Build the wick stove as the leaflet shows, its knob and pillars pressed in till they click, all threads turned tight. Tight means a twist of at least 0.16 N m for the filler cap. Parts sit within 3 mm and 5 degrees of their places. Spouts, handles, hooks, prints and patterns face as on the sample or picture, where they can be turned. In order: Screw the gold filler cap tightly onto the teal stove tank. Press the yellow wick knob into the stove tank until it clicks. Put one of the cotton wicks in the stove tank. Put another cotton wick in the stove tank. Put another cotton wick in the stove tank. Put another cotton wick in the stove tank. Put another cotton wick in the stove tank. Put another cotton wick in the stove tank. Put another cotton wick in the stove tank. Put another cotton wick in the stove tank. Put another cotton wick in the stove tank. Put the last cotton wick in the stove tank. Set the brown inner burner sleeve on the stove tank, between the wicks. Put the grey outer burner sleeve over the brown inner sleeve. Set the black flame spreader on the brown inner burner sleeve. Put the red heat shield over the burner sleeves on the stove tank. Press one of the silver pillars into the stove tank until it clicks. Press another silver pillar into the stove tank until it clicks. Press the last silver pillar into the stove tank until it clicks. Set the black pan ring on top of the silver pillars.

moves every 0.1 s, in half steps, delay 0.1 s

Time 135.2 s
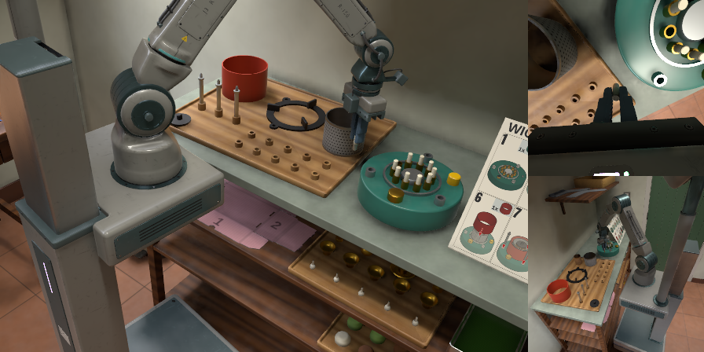C537 R559671517498600500540501409010e491555503

R601490456
R586496463500500500500
R558504474
R534508486
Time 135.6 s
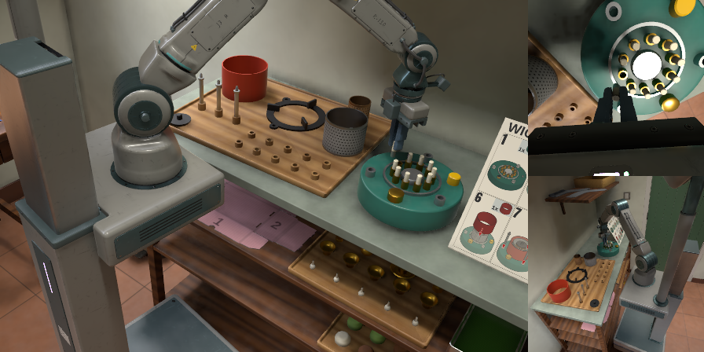C537 R579670508498600500540501408010e503563500

hold
R503502499
hold
hold
R500502500
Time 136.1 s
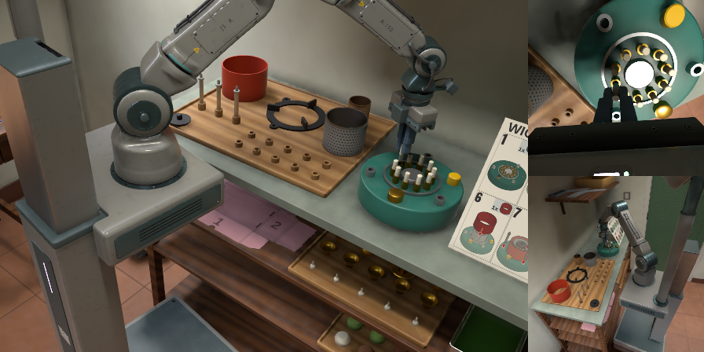C537 R582671507498600500540501408010e506567499

R499506502
R499510502
R499512502
R498512499
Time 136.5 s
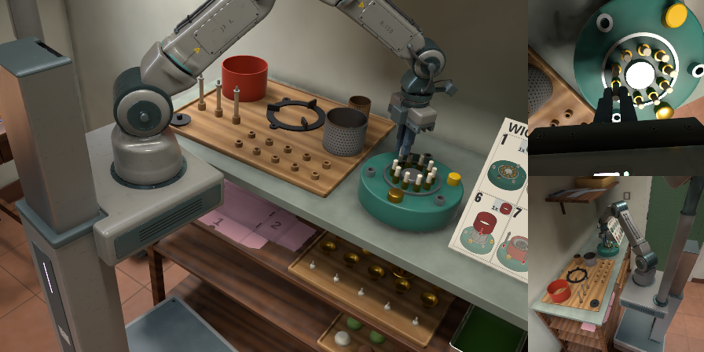C537 R582672507499600500540501408010e506567499

R498512499
R500512500
R500514500
R500514500
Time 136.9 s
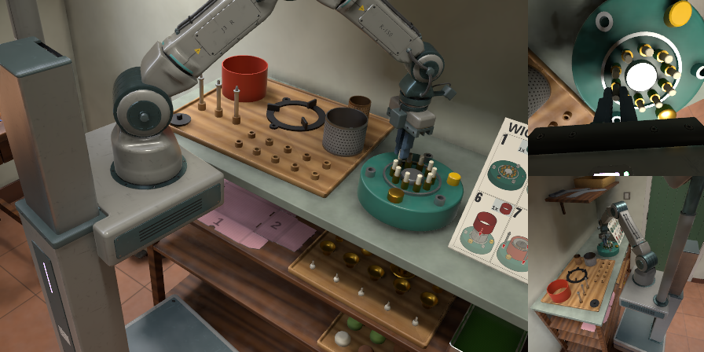C537 R581675507498600500540501408010e507568500

R500514500
R500514500
R500516500
R500516500
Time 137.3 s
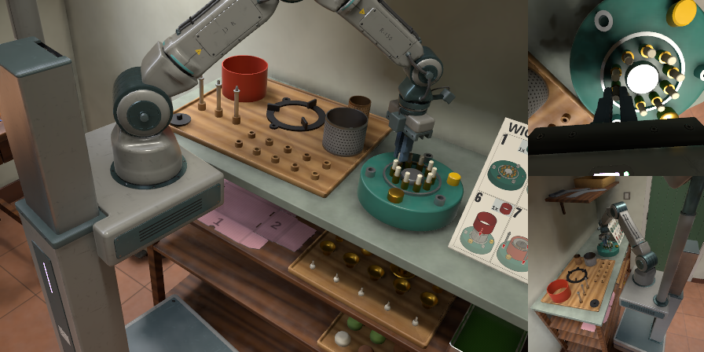C537 R581677507499600500540501408010e508569500

R500514500
hold
hold
R500506500500500500507
R500502500
